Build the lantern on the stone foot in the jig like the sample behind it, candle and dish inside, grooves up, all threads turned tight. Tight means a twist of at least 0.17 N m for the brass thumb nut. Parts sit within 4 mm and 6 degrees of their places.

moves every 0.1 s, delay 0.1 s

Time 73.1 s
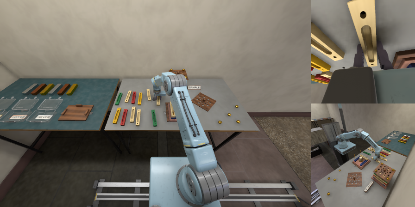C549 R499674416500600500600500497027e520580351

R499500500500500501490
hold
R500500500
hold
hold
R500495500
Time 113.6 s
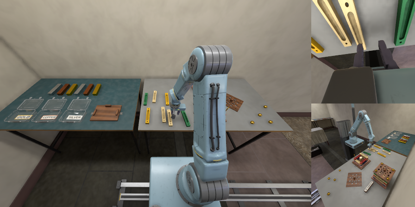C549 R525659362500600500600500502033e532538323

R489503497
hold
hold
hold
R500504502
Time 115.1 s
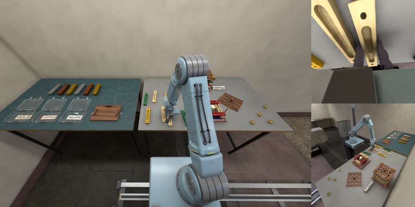C549 R520675365500600500600500503027e528549334

R501500500
hold
R500500500501500500490
hold
hold
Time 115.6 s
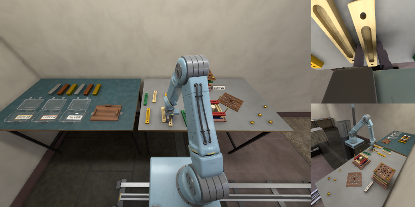C549 R521675365500600500600500503027e528549334

hold
R500495500
R500487500
R501472500
R504461500
R515457501
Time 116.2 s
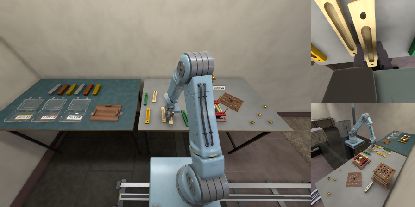C549 R521664365500600501600500503027e530541327

R527461502
R541468503499501500500
R551475503
R556480504
R557481505
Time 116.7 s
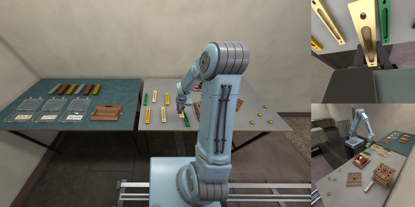C549 R547646367500600500600500502027e545532316

R558480504
R557480504501501500500
R557480504
R557482504
R558485504
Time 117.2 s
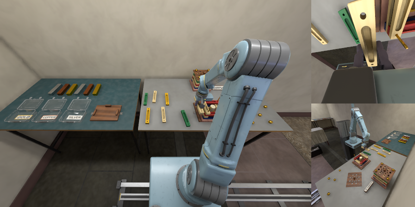C549 R575636369500600500600500502027e560530311

R559489504
R559495504500501500500
R560498504
R560499504
R559500504
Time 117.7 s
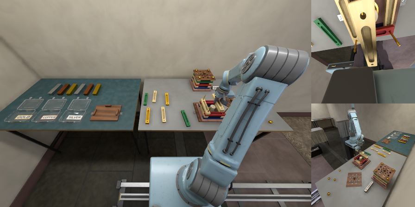C549 R608633371500600500600500501027e575536312

R549500503
R538500502
R523499502
R512500501
hold
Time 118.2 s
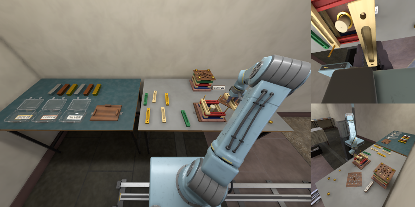C549 R626633372500600500600500501027e585542314

hold
hold
hold
R494500508501501501500
R488500514502500503500
R486501515503500503500
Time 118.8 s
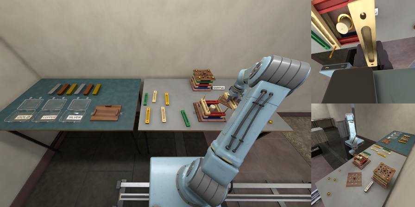C549 R623633375498600502600502500027e585543315

R490502512502500502500
R494504507501500501500
R497507503
R500508500
R500508500
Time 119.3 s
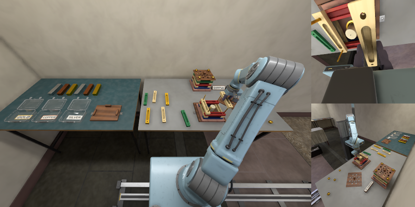C549 R620636379496600504600504500027e585544317

R500508500
R500508500
R500508500499500499500
R500507500498500498500
R500504500
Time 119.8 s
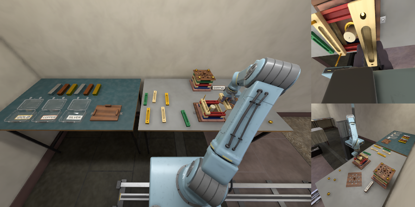C549 R620640379498600502600502500027e585546319

hold
hold
hold
R500503500499500499500
R500507500499500498500
R499517500499500498500
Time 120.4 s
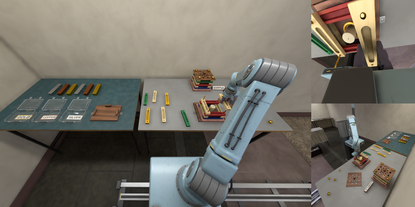C549 R620643379500600501600500500027e584547320

R500526500499500499500
R500529500
R500525500
R500515500
R500507500500500500510
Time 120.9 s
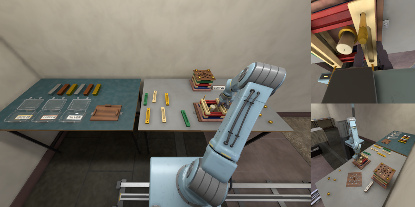C549 R620655379500600500600500500027e587552325

R499502500500500500506
R498501500
R498500500
hold
hold
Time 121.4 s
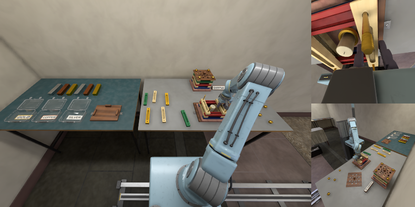C549 R620655379500600500600500500033e586552325

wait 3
R500495500
R500489500
R497477499
R492468498
R479467494500499500500
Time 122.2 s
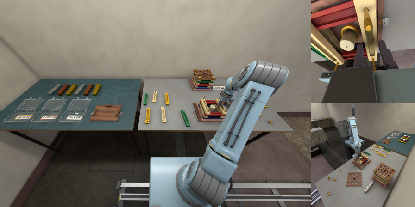C549 R618646378500600500600500500033e584547322

R466474490499498500500
R454482487499497500500
R448488486500496500500
R446491485500497500500
R447493485500497500500
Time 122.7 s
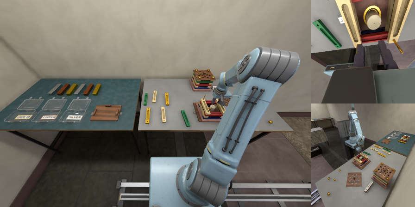C549 R594636371501600500600499505033e569534313

R449502486500497500500
R452513486500497501500
R456525487499497501500
R459533488
R460537489500498500500
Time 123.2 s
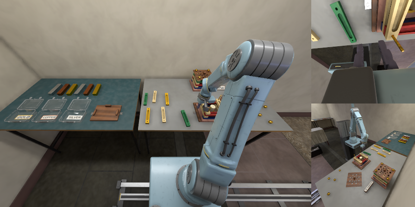C549 R568645364500600500599500510033e558532313

R463536489500498500500
R468531491500498500500
R475524493
R485515495
R494507498
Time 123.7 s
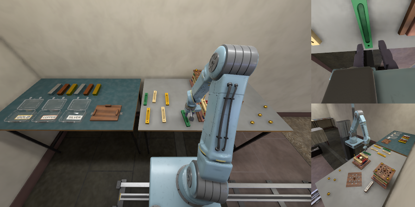C549 R553660359500600500599500513033e551537322

R498502500
hold
hold
hold
R500503502
R500508505
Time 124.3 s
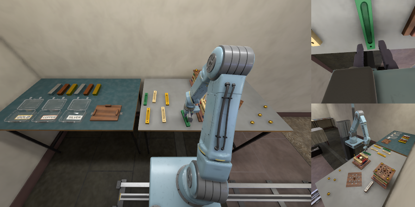C549 R553661360500600500599500513033e551538323

R499517509500499500500
R498523511
R498524508
R499521504
R500515502
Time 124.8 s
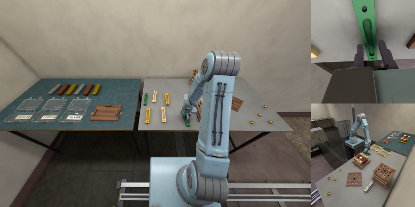C549 R552673364500600500599500514033e551546332

R500509501500500500487
R501503500
R502501500
hold
hold
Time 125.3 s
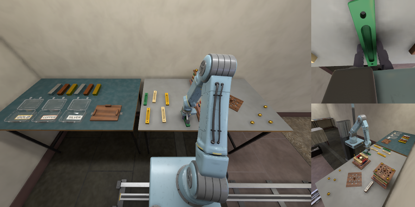C549 R552674364500600500599500514027e551548334

hold
R500495500500500500490
R500488500
R501473500500501500500
R503460502500503500500
R510454506500510500500
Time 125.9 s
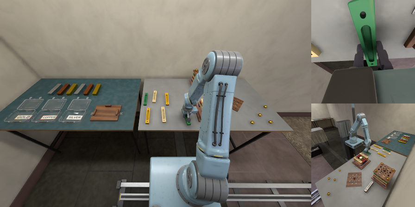C549 R554661365500600500600500510027e551541326

R519454511500520500500
R530458517500530500500
R537461521500537500500
R541465523500541500500
R542468523500543500500
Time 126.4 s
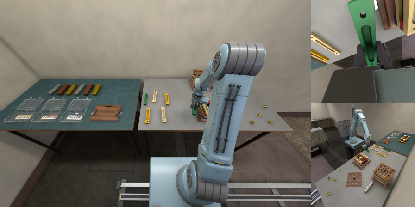C549 R572639375500600501586500448027e552533317

R543476524500545500500e508508509
R544486525499545499500
R545494525499545499500
R543498525500544500500
R538500521501536500500
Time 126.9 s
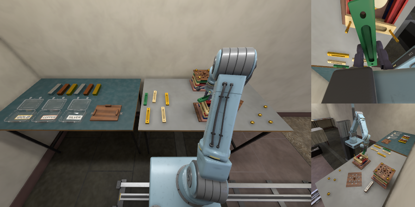C549 R595633388500600500519500402027e556542326

R530501516501526500500
R519500510500515499500
R509500505500506499500
R503500502
hold
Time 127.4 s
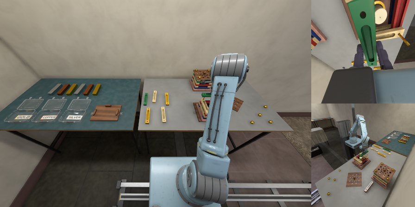C549 R602633392501600500500500400027e560547332

hold
hold
R506499506502500499500
R513499512503500498500
R515500513503500498500
R512501510502499498500
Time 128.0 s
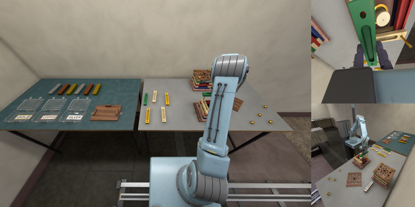C549 R606633396503600503500503400027e562550333

R507503505
R503506502501500499500
R500508501
R499508500
R500508500
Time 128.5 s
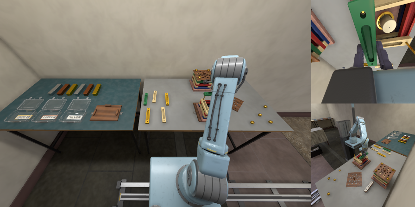C549 R608636397504600505501505400027e563552335

R500508500
R500509500499500502500
R500507500498500502500
R500504500498500502500
R500501500
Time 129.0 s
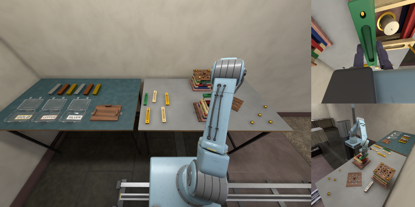C549 R608640397502600503501503400027e564554336

hold
hold
R500504500
R500509500499500501500
R500518500498500501500
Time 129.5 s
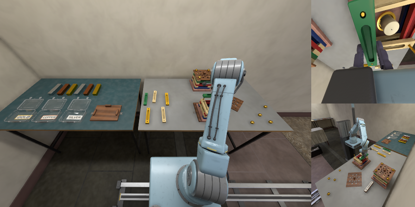C549 R608641397502600502501502400027e565555337

R500524500498500501500
R500519500
R500510500500500500510
R500503501501500500506
hold
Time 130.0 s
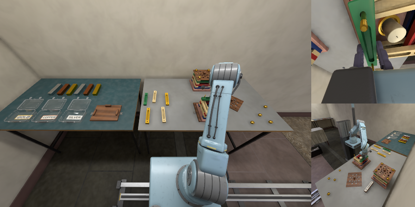C549 R608650397500600500501500400032e566559340

R500500501
hold
hold
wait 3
R500495500
R500488500
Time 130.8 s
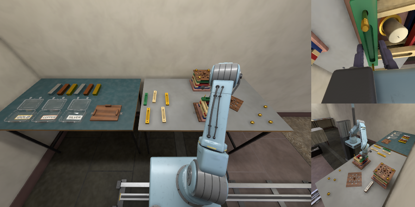C549 R608650398500600501501501400033e566559340

R498475501
R494466501500498500500
R482467502500494500500
R469477504499490500500
R455490506499485500500
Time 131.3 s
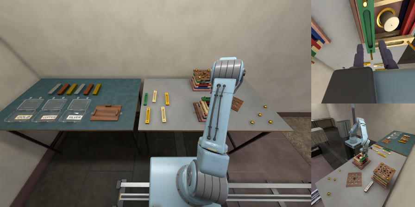C549 R603635398500600501507501400033e560552335

R447499507500482500500
R443506507500481500500
R442510507500481500500
R444512506500482500500
R443512506500482500500
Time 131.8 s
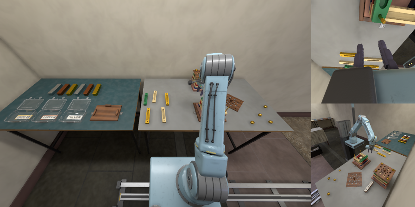C549 R573637402500600500539500408033e547548334

R444512506500482500500
R444513507500481500500
R444513507500481501500
R444513507500482500500
R443513506500482500500
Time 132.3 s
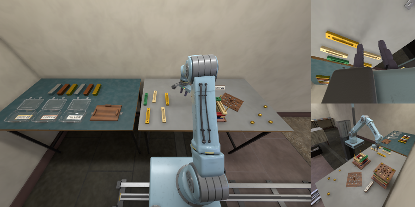C549 R543644405500600500569500427033e534551336

R443512507500482500500
R445512507500481500500
R444513507500481500500
R445513506500482500500
R444513506500482501500
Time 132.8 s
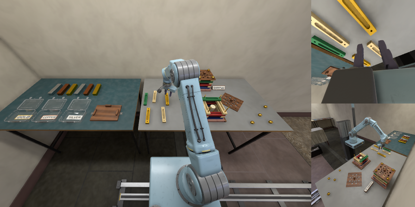C549 R512651409501600500590500456033e520559340

R444513507500482501500
R444513507500482500500
R444513507500482500500
R447512506500484500500
R456510506500489500500
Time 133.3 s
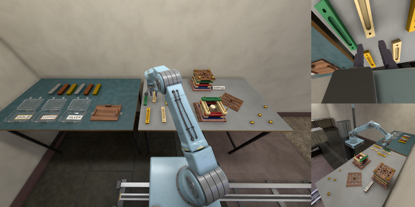C549 R481658412500600500599500488033e506574344

R465508504500493501500
R478505502501496501500
R490502501
R497500501500500500500
hold
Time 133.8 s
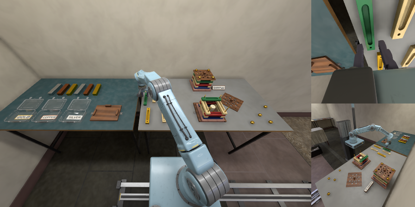C549 R468661414500600500600500498033e500582344

hold
hold
R500504502
R500509504
R501517507500501500500
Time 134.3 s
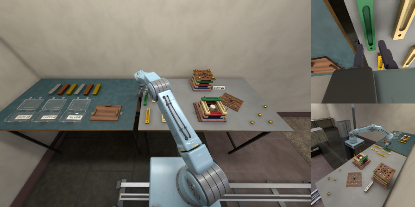C549 R468662415500600500600500498033e500584345

R502522508
R501524506
R500521503
R500514501
R501508501500500500487
